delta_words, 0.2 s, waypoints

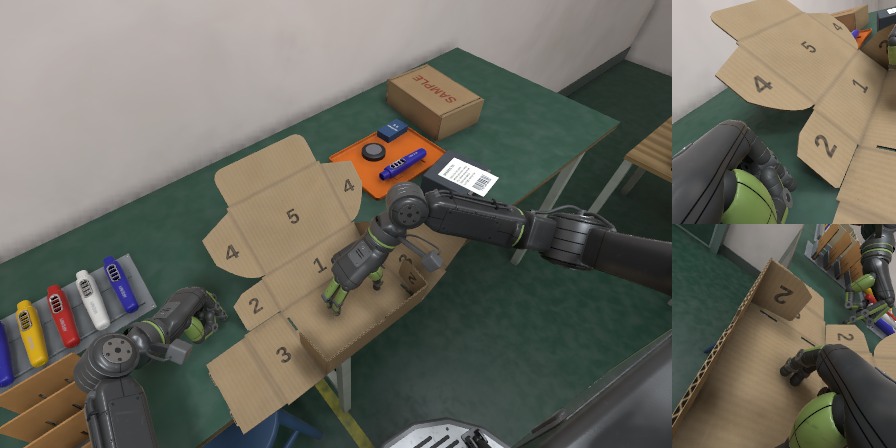R 19 678 377, -1 100 1, -87 0 -49, 81, tips 15 -1 125, 24 96 125, 6 92 124, -10 41 64, -21 39 58. L -237 668 327, 38 90 19, -6 23 -97, 0, tips 21 -44 80, 17 -48 125, 6 -44 75, -10 -40 66, -22 -39 60. Base. Camera 1445, -2 77 64, 100 3 0

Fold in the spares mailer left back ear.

R right 3 down 9 tipright 1 open 3t500499500i500499500m500504501r500500499l501500499 L right 18 down 1 away 5 tipaway 3 tipright 1t500500500i500500500m501501500r500500500l500500500 B500500500
